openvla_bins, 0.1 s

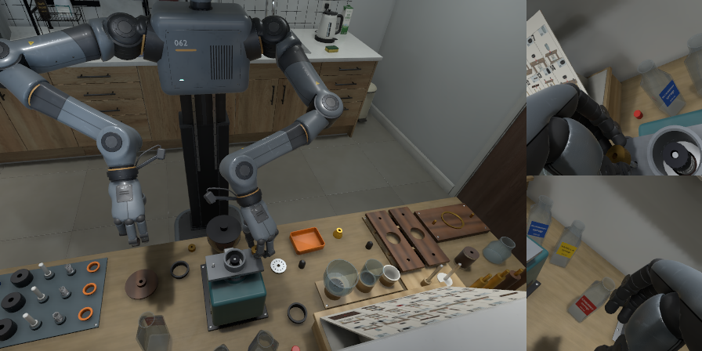R -301 135 732, -9 73 67, 26 67 -70, 36, tips 17 20 124, 26 73 125, 6 73 124, -13 40 66. L -20 193 781, -8 73 67, -63 -56 53, 17, tips 16 -29 123, 25 -61 125, 6 -63 124, -14 -43 56. Base. Camera 915, 8 -73 -68

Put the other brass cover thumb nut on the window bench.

128 128 128 128 128 128 103 128 126 128 128 130 128 128 130 128 128 128 128 128 126 129 128 128 128 6 128 128 128 128 128 128 128 128 128 128 128 128 128 128 128
